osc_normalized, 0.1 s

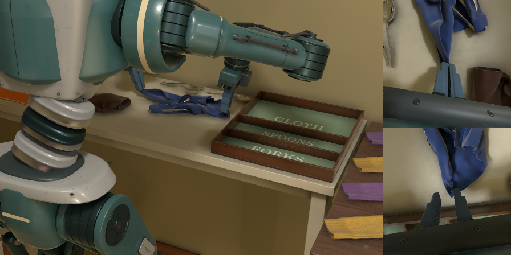R 466 -209 44, 1 18 -98, 100 2 1, 24. L 492 64 45, 7 -25 -97, -94 32 -15, 2. Base. Camera -886 -650 719, 82 33 -46, 38 -93 1

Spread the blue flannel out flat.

[0.009, 0.018, 0.049, 0.007, -0.014, 0.061, 0.57, 0.000, 0.000, 0.000, 0.000, 0.000, 0.000, 0.95, 0.000, 0.000, 0.000]
